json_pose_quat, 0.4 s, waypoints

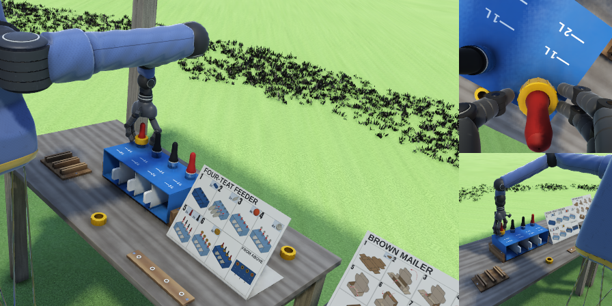R 821 4 186, 0 0 -100, -28 96 0, 65, tips 0 -44 177, 15 43 178, -15 43 178. Base. Camera -664 -1280 1093, 79 45 -43, 55 -83 14
{"arm": {"position": [0.821, 0.004, 0.186], "rotation": [0.000, 0.144, -0.990, 0.000], "gripper": 0.065, "thumb": [0.000, -0.044, 0.177], "index": [0.015, 0.043, 0.178], "middle": [-0.015, 0.043, 0.178]}, "base": [0.000, 0.000, 0.000]}

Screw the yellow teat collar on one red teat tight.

{"arm": {"position": [0.823, 0.007, 0.187], "rotation": [0.000, 0.529, -0.849, 0.002], "gripper": 0.066, "thumb": [0.000, -0.045, 0.177], "middle": [-0.015, 0.044, 0.178]}, "base": [0.000, 0.000, -0.001]}
